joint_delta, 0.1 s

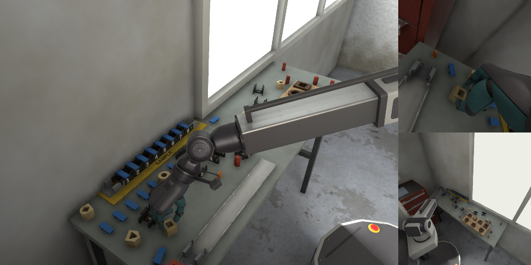R joints -60 75 291 25 -45 -43, 410 759 38, 0 0 -100, 1 100 0, 13, tips 15 25 122, 15 70 123, 6 36 86, -9 32 78, -18 32 70. Torso joints 689. Base. Camera -68 1010 761, 63 -46 -62, -59 -81 0

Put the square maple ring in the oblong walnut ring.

R500494501503506497487t500503500i500497500m500500499r500500500l500500501 B500500500
